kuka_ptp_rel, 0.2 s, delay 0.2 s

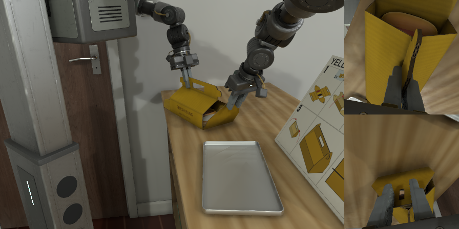R joints 56 74 -90 118 -38 -7 53, 382 -335 108, 18 46 -87, -93 36 0, 24. L joints 79 0 -104 75 -57 5 54, 488 -71 115, -12 -32 -94, 93 -36 0, 4. Torso joints 868. Base. Camera -428 -773 422, 70 62 -35, 64 -76 -5

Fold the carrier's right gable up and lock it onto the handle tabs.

R: PTP_REL {A1 0.02, A2 0.00, A3 0.01, A4 0.08, A5 -0.03, A6 -0.08, A7 0.06}
L: PTP_REL {A1 0.01, A2 0.07, A3 0.02, A4 0.11, A5 0.01, A6 -0.04, A7 0.02}
L: GRIP(0.4)
